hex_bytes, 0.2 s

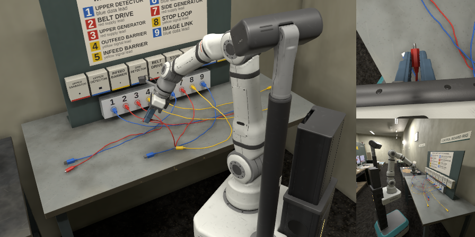R -165 772 1209, -50 86 -2, -3 1 100, 13. Base. Camera 936, -3 54 84, 100 6 0

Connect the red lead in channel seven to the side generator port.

7029F86FA74781395EFFF800800800
